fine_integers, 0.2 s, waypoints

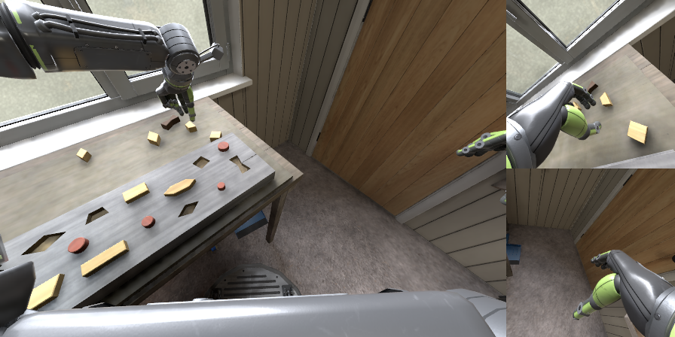R 278 -471 160, 1 0 -100, 99 -16 1, 96, tips 15 -12 123, 21 106 124, 4 106 125, -13 107 122, -28 104 102. L 573 183 119, 0 0 -100, -74 -67 0, 34, tips 15 -22 124, 24 -71 125, 7 -72 125, -10 -40 66, -21 -39 59. Base. Head -2 51. Camera 96 -5 425, 63 -2 -78, -4 -100 0
27821,-47090,16013,23926,20307,154,9600,1494,-1205,12306,2111,10566,12424,395,10633,12532,-1254,10669,12162,-2814,10436,10223,57266,18341,11906,-28709,12661,36,3401,1512,-2223,12429,2397,-7085,12542,651,-7163,12546,-991,-3987,6564,-2124,-3880,5945,0,0,0,-406,8931

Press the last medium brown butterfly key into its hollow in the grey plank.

27862,-47043,16028,23931,20310,142,9600,1492,-1200,12307,2113,10562,12425,393,10631,12533,-1256,10666,12164,-2815,10434,10224,60772,22751,11557,-29443,10820,48,3416,1515,-2207,12430,2390,-7134,12540,660,-7180,12537,-994,-3992,6580,-2099,-3887,5902,-22,2,1,-406,8931
